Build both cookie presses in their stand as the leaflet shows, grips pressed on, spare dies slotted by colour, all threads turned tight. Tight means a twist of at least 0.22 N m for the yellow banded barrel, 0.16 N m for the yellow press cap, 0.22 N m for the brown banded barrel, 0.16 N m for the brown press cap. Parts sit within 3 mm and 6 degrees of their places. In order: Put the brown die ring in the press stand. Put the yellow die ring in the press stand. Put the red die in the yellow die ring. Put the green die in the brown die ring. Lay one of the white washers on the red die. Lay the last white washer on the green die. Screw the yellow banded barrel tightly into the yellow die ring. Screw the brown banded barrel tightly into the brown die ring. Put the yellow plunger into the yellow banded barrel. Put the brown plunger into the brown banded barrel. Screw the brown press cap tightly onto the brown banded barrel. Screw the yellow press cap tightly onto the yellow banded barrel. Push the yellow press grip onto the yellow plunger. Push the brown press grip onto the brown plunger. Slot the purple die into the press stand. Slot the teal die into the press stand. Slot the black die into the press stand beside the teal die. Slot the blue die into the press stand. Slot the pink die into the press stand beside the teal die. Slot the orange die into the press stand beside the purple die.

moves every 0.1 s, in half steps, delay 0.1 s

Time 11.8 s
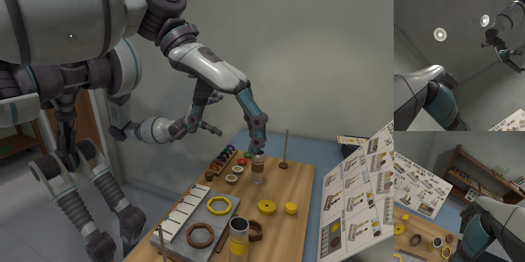C524 R511545353500600500581500442119t521486652i530630654m506630655e398493297 L518574454581501441504600508119t521514652i530370654m506370654e386623554

B492539510
B492539511
B492540511
B492540511
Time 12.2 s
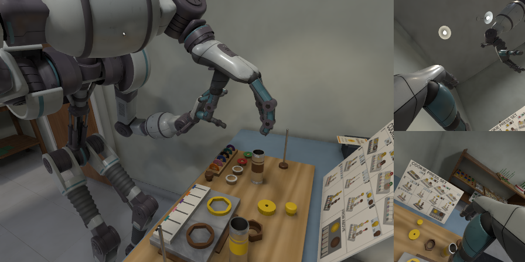C524 R520545372500600500583500444119t521486652i530630654m506630655e409493313 L524574474583501444504600508119t521514652i530370654m506370654e390623569

B492540510
B492538510
B492537510
B493535509
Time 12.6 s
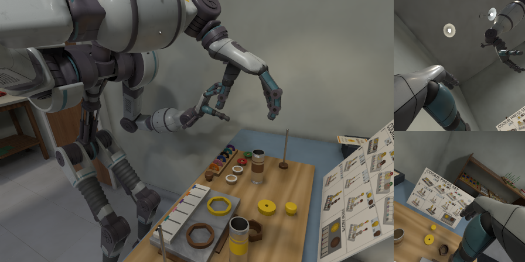C524 R530545391500600500585500447119t521486652i530630654m506630655e420493329 L531574493584501446504600508119t521514652i530370654m506370654e394623585

B494532508
B495528507
B495525507
B495522506
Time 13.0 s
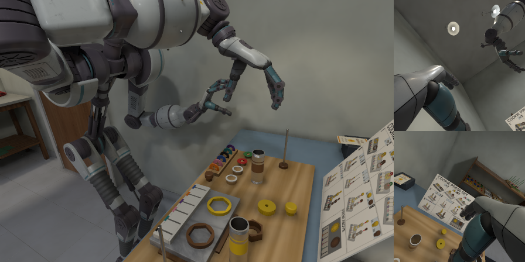C524 R537545408500600500586500449119t521486652i530630654m506630655e429493343 L535574510586501448503600508119t521514652i530370654m506370654e396623598

B496518505
B497513504
B499509502
hold
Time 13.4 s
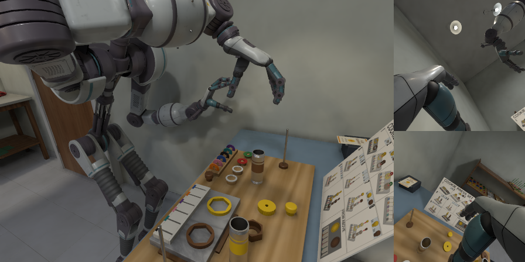C524 R541545418500600500587500450119t521486652i530630654m506630655e434493351 L538574519586501450503600508119t521514652i530370654m506370654e397623605

hold
hold
hold
hold
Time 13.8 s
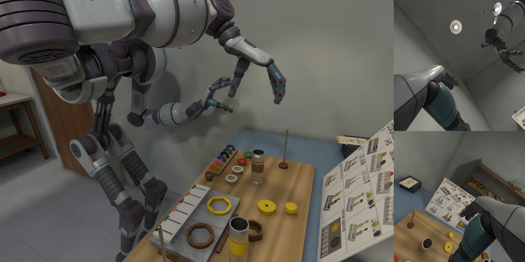C524 R541545418500600500587500450119t521486652i530630654m506630655e435493352 L538574520586501450503600508119t521514652i530370654m506370654e398623606

hold
hold
hold
hold
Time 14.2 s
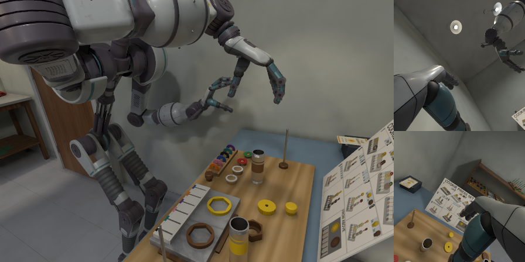C524 R541545418500600500587500450119t521486652i530630654m506630655e435493352 L538574520586501450503600508119t521514652i530370654m506370654e398623606

hold
Ri501500500m501500500
Ri503500500m502500500
Ri503500500m503500500
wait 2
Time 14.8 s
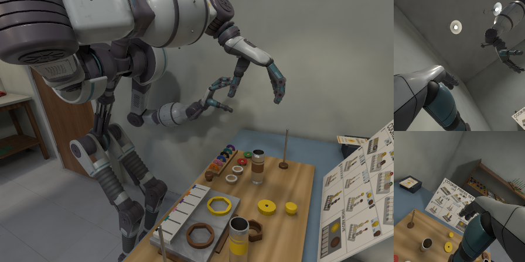C524 R541545418500600500587500450119t521486652i533629654m509630655e435493352 L538574520586501450503600508119t521514652i530370654m506370654e398623606

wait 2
R500490496i501497501m500499500
R499484486500498500500t500504501i501493501m500496500
R493504464500496500500t500507501i500490501m500492500
R488538439500494500500t500510501i500490500m500490500
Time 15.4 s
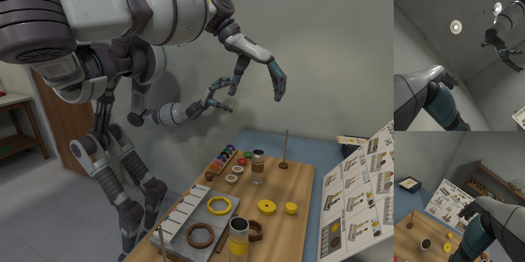C524 R541543416500600500587500451117t522489653i534624655m509628654e434493351 L538574520586501450503600508119t521514652i530370654m506370654e398623606

R485562421500494500500t500510501i500490500m500489500e443544466
R485570415500492500500t500510500i500490500m500490500e437546465
R485572417500492500500t500511500i500490500m500489500e439546470
R485574419502492500500t500510500i500491500m500489500e437548471
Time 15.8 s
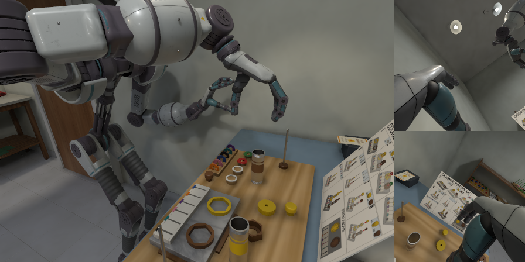C524 R538555401500600500590500455090t522502654i534610655m509614654e423500345 L538574520586501450503600508119t521514652i530370654m506370654e398623606

R487576419500492498500t500509500i500496500m500495500e441548476
R487578421500492498500t500503500i500497500m500495500e445546478
R487578425500492498500t500503500
R487588431500492500500t500502500m500498500
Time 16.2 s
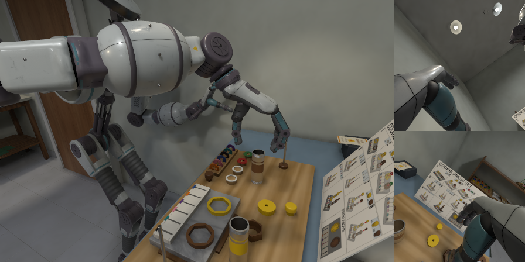C524 R536571385500600500592500461074t522511653i534604655m509606654e411510340 L538574520586501450503600508119t521514652i530370654m506370654e398623606

R489590437500492500500t500514499i500493499m500493499
R490594446500492500500t500501500i500500499m500499500e472542493
R492600454500492500500i500502500e480536495
R494604462500492498500e486538497
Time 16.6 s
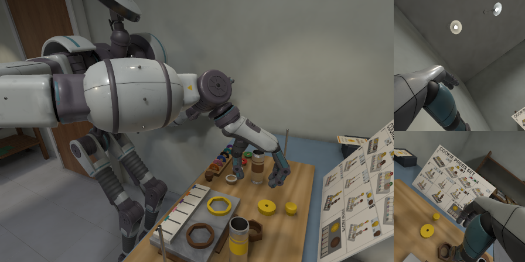C524 R534590372499600500594501466064t522517653i534601654m509601654e404519338 L538574520586501450503600508119t521514652i530370654m506370654e398623606

R495606474500492498500e490540498
R497602484500494498500
R498586494500496500500
R500560498
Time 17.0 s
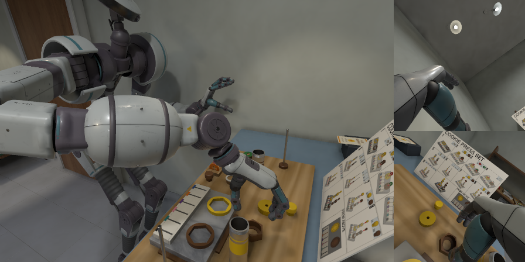C524 R533611367500600500596500471070t522513653i534604655m509603654e402527337 L538574520586501450503600508119t521514652i530370654m506370654e398623606

R500530500500498498500
R500512502
hold
hold
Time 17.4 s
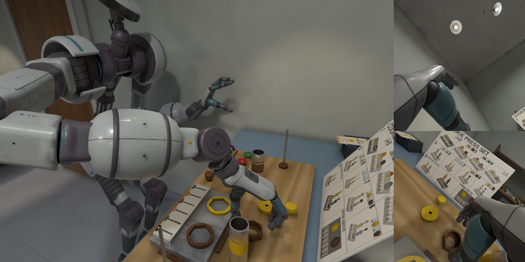C524 R533617367501600500596500472070t522513653i534604655m509603654e403532337 L538574520586501450503600508119t521514652i530370654m506370654e398623606

R498516500
R496530500500502502500
R496538500e510512502
R500530500t500502500i500498500m500498500e510508502
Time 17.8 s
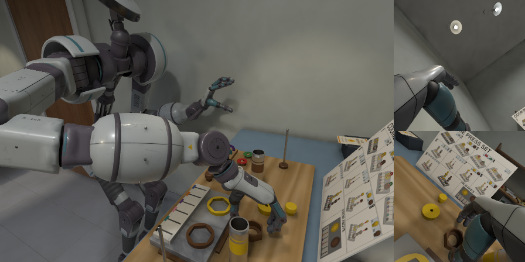C524 R532621367500600500596500471070t522513653i534604655m509603654e403533338 L538574520586501450503600508119t521514652i530370654m506370654e398623606

R500520500t500505500i500495500m500495500e502502500
R500510500
Rt500504500i500495500m500495500
Rt500504500i500495500m500495500
